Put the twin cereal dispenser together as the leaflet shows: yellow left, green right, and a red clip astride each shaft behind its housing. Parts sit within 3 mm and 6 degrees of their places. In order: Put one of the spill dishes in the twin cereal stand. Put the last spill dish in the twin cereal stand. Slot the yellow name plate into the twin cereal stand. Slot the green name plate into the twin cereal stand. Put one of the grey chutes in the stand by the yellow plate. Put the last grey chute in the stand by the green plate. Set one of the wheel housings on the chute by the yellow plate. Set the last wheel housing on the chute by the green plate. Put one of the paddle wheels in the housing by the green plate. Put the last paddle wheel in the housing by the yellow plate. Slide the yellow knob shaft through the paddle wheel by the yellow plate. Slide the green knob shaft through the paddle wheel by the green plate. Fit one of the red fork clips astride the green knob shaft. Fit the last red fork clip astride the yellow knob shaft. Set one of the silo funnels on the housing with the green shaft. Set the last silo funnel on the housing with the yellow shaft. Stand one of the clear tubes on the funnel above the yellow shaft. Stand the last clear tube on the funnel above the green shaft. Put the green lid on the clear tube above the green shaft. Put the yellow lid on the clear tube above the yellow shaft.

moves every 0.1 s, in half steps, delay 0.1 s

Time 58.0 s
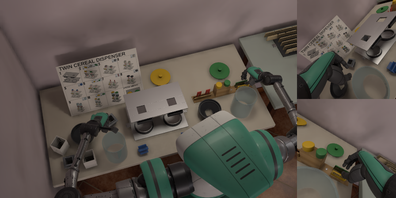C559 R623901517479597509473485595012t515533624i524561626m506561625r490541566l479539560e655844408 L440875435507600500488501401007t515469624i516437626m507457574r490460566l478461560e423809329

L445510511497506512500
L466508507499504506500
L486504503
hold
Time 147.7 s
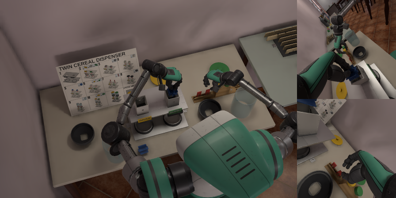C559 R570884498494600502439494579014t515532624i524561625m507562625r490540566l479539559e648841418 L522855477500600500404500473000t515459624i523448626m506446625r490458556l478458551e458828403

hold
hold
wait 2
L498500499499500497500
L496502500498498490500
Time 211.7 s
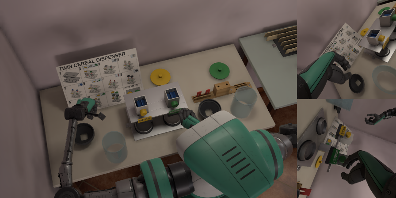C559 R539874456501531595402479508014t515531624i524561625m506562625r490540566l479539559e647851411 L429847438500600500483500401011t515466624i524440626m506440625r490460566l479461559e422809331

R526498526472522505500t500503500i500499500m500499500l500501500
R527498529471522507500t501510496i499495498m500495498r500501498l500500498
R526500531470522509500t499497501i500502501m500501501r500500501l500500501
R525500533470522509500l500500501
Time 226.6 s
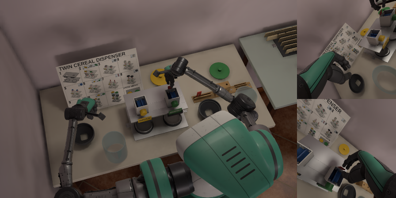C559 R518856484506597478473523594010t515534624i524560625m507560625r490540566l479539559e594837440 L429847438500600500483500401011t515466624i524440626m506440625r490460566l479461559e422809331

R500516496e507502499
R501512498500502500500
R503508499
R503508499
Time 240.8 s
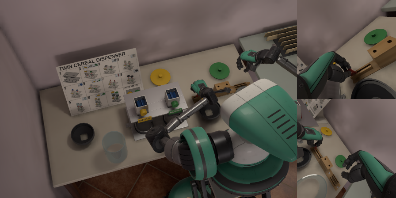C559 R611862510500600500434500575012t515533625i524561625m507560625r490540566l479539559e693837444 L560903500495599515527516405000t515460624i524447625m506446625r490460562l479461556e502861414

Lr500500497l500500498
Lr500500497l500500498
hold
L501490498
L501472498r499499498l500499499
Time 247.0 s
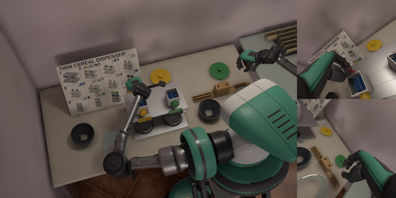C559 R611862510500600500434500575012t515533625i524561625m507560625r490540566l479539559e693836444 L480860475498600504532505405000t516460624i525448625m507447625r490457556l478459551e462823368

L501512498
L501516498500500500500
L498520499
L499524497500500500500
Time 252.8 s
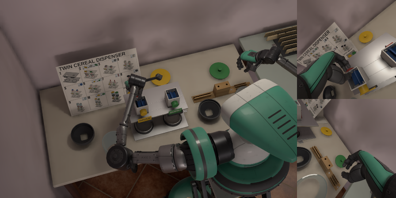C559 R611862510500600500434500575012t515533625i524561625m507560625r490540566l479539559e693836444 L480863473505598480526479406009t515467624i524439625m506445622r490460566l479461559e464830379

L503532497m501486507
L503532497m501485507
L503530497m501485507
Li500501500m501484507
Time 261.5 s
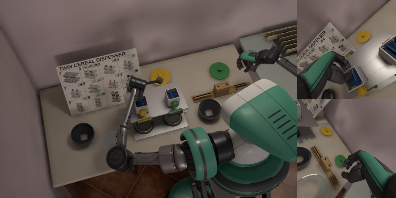C559 R611862510500600500434500575012t515533625i524561625m507560625r490540566l479539559e693837444 L481866473504598480521480404011t515466624i524439625m506442624r490460566l479461559e464831378

L500488496m501485506
L501488498
L502490501m500497500
L492484508i500499501m499509496
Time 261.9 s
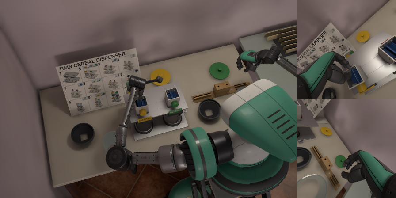C559 R611862510500600500434500575012t515533625i524561625m507560625r490540566l479539559e693837444 L481864472505598479521478405017t515466624i523441625m507427631r490460566l479461559e464830378

L478478515m499511495
L472474520
L472474520m500504498
L483480514
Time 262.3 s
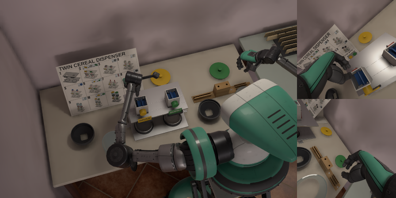C559 R611862510500600500434500575012t515533625i524561625m507560625r490540566l479539559e693837444 L477859475505598479521478405012t515466624i523439626m506438626r490460566l479461559e464830381

L493492506m500501500
hold
hold
hold
Rt500496500i500506501m500502500r500500501
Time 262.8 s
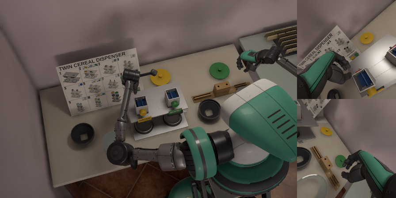C559 R611862510500600500434500575012t515533625i524561625m507560625r490540566l479539559e693837444 L475858477505598479521478405012t515466624i523439626m506440625r490460566l479461559e464830384

Rt500478502i501527501m500516502r499500507l501499503
Rt498455497i500545495m499541498r498513533l500500519
Rt499444487i499555484m498558488r496552548l496527543
Rt499454482i496539485m497550483r498586529l490568534
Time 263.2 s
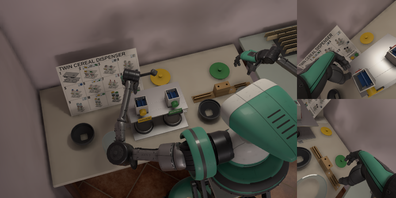C559 R611862510500600500434500575075t514501626i524596624m506589626r489544589l479537572e693837444 L475858477505598479521478405012t515466624i523439626m506440625r490460566l479461559e464830384

Rt500473485i497524486m498527487r500571507l490580506
Rt502489491m499512491l494557482
Rt501496495m500505496r500514492l499524481
Rt501501500i500499501m500499501r500503499l502504496
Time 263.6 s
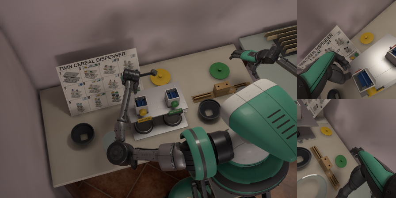C559 R611862510500600500434500575096t515465608i521629608m504628610r488624609l469620590e693837444 L475858477505598479521478405012t515466624i523439626m506440625r490460566l479461559e464830384

R489506491500496500500t500501501i500499501m500500501r500500501 L487504494
R473514477500492500500t500505504i500497502m500498501r500498503 L471510486502498501500
R453526462500488500500t500502502i500497502m500497502 L452520475504498502500
R437534449500486500500t500505503m500498501 L435528468506500501500
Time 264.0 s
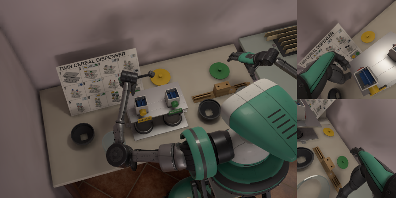C559 R607864507500600500432500573096t515467609i521627609m504628610r488626609l471621588e693838445 L471859475504598480522479405012t515466624i523439626m506440625r490460566l479461559e464830381

R428542441500484500500t500499499i500501499m500500501 L421534462508498501500
R425546437500482500500t500502501i500500501m500500501 L415538459510498502500
R425552437499480502500t500508505i500496502m500497501 L413538458509498504500
R426558438499480502500t500498499i500501500m500499501 L413536460507498503500
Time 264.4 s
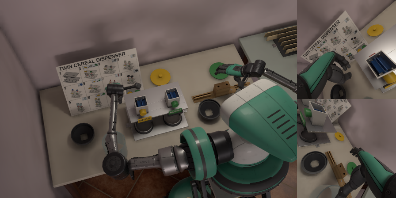C559 R591873494501600500423500564096t515469611i521626610m504627612r488626609l471621588e686845446 L454867467504599485523485404012t515466624i523439626m506440625r490460566l479461559e461822368

R428564441500482500500t500499500i500499501m500499501 L413536460508498501500
R430566444500484500500t500504503i500496502m500498501 L413538458508498501500
R438570452500486500500t500498500i500499501m500501500 L417536460507498503500
R449572461499488502500t500497498m500501499 L424532463507498503500
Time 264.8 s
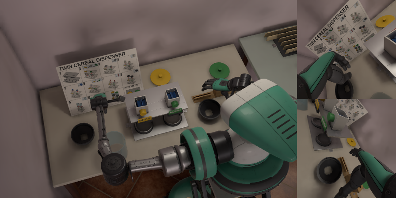C559 R576887482501600500415501553096t515473614i521622612m504624613r488626609l471621588e677855445 L436876458502600491524491403012t515466624i523440626m506440625r490460566l479461559e461809360

R466564472501492503500 L442526473506498502500
R484550487 L459518480504498502500
R495530496 L477512488
R500512500
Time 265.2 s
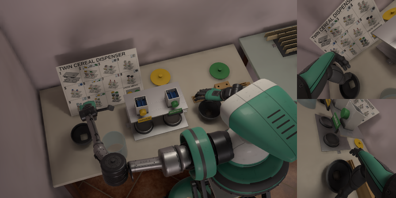C559 R570900477500600500413500549096t515468611i521624612m504625612r488626609l471621588e672861442 L424881453501600495526495404012t515466624i523440626m506440625r490460566l479461559e461806359

hold
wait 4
R500498500 L502498501
hold
hold
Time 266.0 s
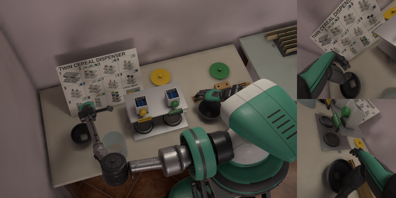C559 R570901477500600500413500549096t515468611i521624612m504626612r488626609l471621588e672861442 L424881453501600495526494404012t515466624i523440626m506440625r490460566l479461559e461806359

R500498500
hold
R502502501
R506516501498498499500
R508530501
R508534501
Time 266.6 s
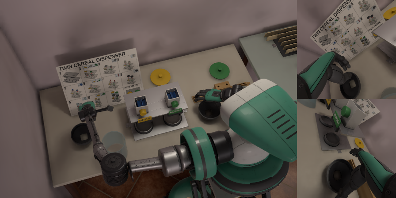C559 R570902477500600500413500548096t515468611i521624612m504626612r488626609l471621588e673861442 L424881453501600495526494404012t515466624i523440626m506440625r490460566l479461559e461806359

R506530501
R503524499
R500520500 L500500500
hold
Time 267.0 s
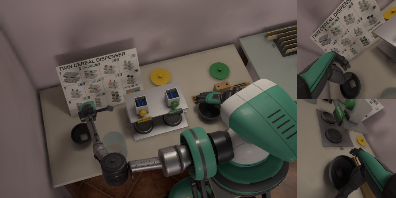C559 R571908477500600499412501548096t515468611i521624612m504626612r488626609l471621588e673862440 L424881453501600495526494404012t515466624i523440626m506440625r490460566l479461559e461806359

hold
Rt500500501i500499501m500500501r500498501l501498502
Rt500506504i500493505m500494505r500492506l501494506
Rt500511507i500487509m500488509r500487509l501489510
Rt500511507i500487509m500487509r500488508l501489509
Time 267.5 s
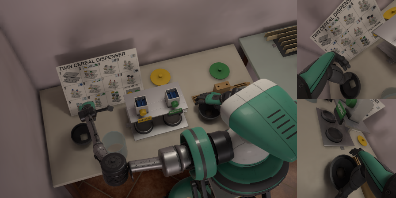C559 R571910478500600499412500548096t515470612i521622613m504624614r488623611l471619591e673862440 L424881453501600495526494404012t515466624i523440626m506440625r490460566l479461559e461806359

Ri500488508m500488508r500487507l500489508
Rt500504502i500494504m500489505r500495503l500495504
Rt500498500m500499500r500495502l500496503
Rt500501499i500493502m500500498r500497501
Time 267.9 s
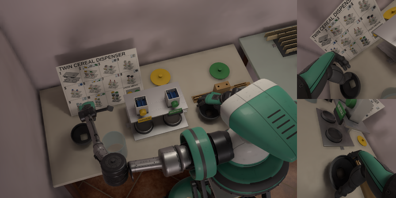C559 R571909478500600500412500548096t515478618i521611622m504611624r488608621l472606601e673862440 L424881453501600495526494404012t515466624i523440626m506440625r490460566l479461559e461806359

Rt500511503i500491503m500499499
Rt500516505i500490503m500495501
Ri499490503r500496501
Rt499516504i499485505m500490503r500498501l500497502
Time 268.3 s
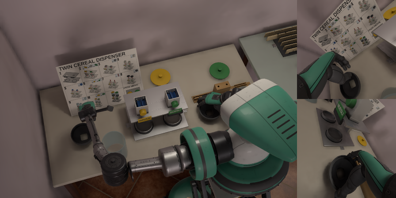C559 R571909478500600500412500548096t516480619i521610622m504611622r488607621l472604603e673862440 L424881453501600495526494404012t515466624i523440626m506440625r490460566l479461559e461806359

Rt498516504
R500502500t497515503i499483505r500497501
Rt496514503r500495501
R500500500
hold
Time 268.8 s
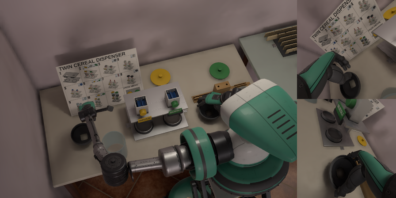C559 R571909477500600500412500548096t516481620i521610622m503611624r487607621l472601604e673862440 L424881453501600495526494404012t515466624i523440626m506440625r490460566l479461559e461806359

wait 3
Rt498508502i500492503m501495501r501498501
Rt501500500i500499500m500500501r501500500
Rt500499499i500501499m500501499r500501499l500501500
Rt500498499i500501499m500501499r500501499l500502499
Rt499498499i500502499m500502498r500502499l500502499
Rt499498498i500503498m500503498r500503498l500503498
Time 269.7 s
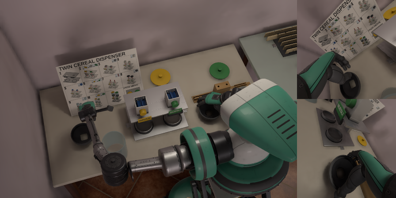C559 R571909478500600499412500548096t517478619i521612621m504612623r488609620l472601604e673862440 L424881453501600495526494404012t515466624i523440626m506440625r490460566l479461559e461806359

Rt499495496i500508494m500508495r500509494l500511492
Rt499491494i500511492m500510492r500511493l499516487
Rt497494496i500508494r500510494
Rt500497498r500507495
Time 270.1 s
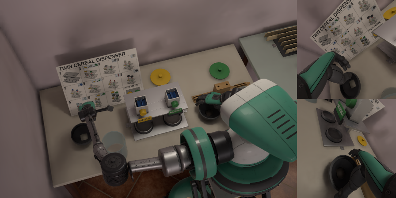C559 R571909477500600499412500548096t515471614i521621615m503621616r487619614l472612597e673862440 L424881453501600495526494404012t515466624i523440626m506440625r490460566l479461559e461806359

Rl499506495
Rt501500500
hold
hold
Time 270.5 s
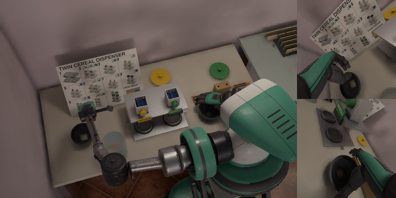C559 R571909477500600499412500548096t515470613i521623613m503624614r487624610l471619590e673862440 L424881453501600495526494404012t515466624i523440626m506440625r490460566l479461559e461806359

R500506500
R502512501t500503501i500497502m501497502r500498502l501498502
Rt500507504i500491506m501492506r500492506l501493506
R500504500t500512507i500488508m500488508r500489508l501490509
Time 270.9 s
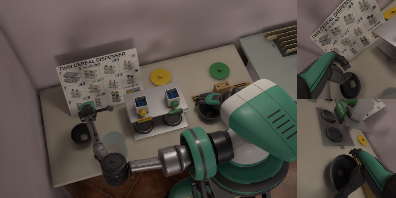C559 R571911478500600499412500548096t515471614i521621614m504622615r487623611l471618591e673862439 L424881453501600495526494404012t515466624i523440626m506440625r490460566l479461559e461806359

Ri500488508m500488508r500488508l500490508
Rt500502502i500489506m500488506r500488506l500490507
Rt500498498i500497500m500501498r500497502l500498502
R503502499t500507502i499495500m500502497
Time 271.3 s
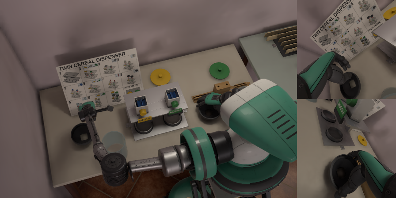C559 R571911478500600500412500548096t515476617i522611622m504610624r488608621l472605601e673863439 L424881453501600495526495404012t515466624i523440626m506440625r490460566l479461559e461806359

Rt500518505i499495500m500502497
Rt500516505m500497500
Rt500513504i500488505m500492503r500495501l500497502
Rt499510503i499485506m500489504r500493502
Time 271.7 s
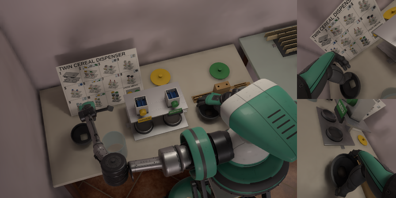C559 R571911477500600499412500548096t516484620i521614619m504615620r487612620l472607600e673863439 L424881453501600495526494404012t515466624i523440626m506440625r490460566l479461559e461806359

Rt498510502
Rt497512503i500487504m501493502r501497501
hold
hold
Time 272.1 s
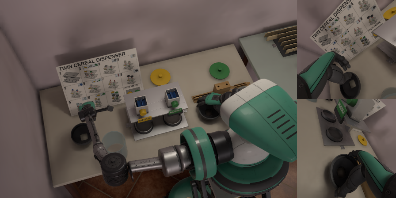C559 R571911478500600500412500548096t516482620i521612621m504612622r487609620l472604602e673862439 L424881453501600495526494404012t515466624i523440626m506440625r490460566l479461559e461806359

hold
R500502500t497512503i499488504r500496501
hold
hold
R500484500
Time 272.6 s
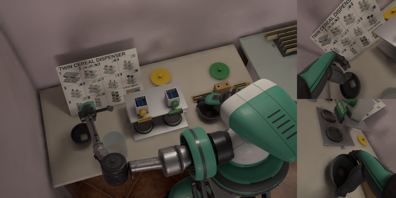C559 R571911478500600500412500548096t516482620i522612620m504613622r487610620l472604602e673862439 L424881453501600495526494404012t515466624i523440626m506440625r490460566l479461559e461806359

R498464499
R491440501
R480424500t497511502m500492502r501495502
R467412501499498497500
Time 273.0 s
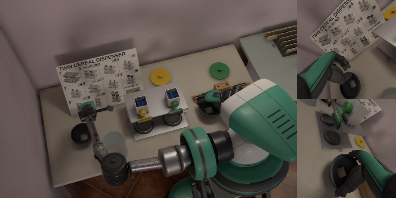C559 R570902477500600500412500548096t516482620i522612620m504613622r487609620l472604602e673862441 L424881453501600495526494404012t515466624i523440626m506440625r490460566l479461559e461806359

R456406501497498497500
R451406503497498497500t497510502r501493502
R449408502497498497500
R448410504
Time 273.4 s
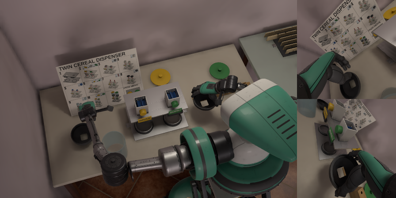C559 R561882478502600498412503547096t516482620i522612620m504613622r488610621l472604602e662860450 L424881453501600495526494404012t515466624i523440626m506440625r490460566l479461559e461806359

R446410503498496499500
R445412502498496499500
R442412503496496498500
R436416503497496497500t496509501r501492502
